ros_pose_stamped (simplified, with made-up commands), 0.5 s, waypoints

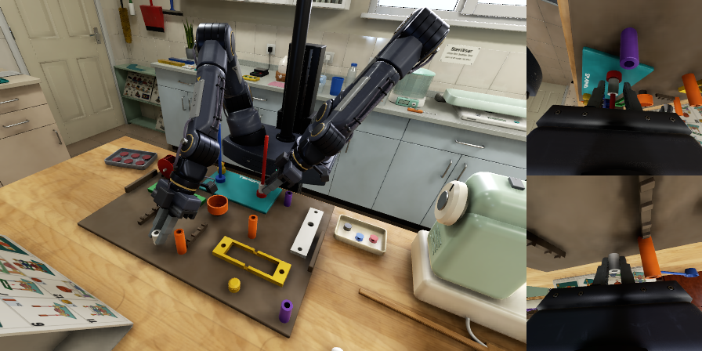R 671 -57 43, 60 -15 -79, 25 97 0, 19. L 385 93 60, 16 -60 -79, 97 26 0, 33. Base. Camera 935 298 491, -77 -31 -56, -42 90 7
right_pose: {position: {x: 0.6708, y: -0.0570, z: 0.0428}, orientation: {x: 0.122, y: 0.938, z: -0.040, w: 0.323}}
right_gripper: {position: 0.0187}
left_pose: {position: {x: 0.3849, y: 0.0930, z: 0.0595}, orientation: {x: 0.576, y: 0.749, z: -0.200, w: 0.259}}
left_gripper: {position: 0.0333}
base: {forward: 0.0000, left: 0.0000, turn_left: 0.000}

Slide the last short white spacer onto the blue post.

right_pose: {position: {x: 0.5312, y: -0.0634, z: 0.1651}, orientation: {x: 0.240, y: 0.915, z: -0.082, w: 0.314}}
right_gripper: {position: 0.0000}
left_pose: {position: {x: 0.4761, y: 0.1429, z: 0.0997}, orientation: {x: 0.649, y: 0.752, z: -0.074, w: 0.087}}
left_gripper: {position: 0.0723}
base: {forward: 0.0001, left: 0.0001, turn_left: 0.000}
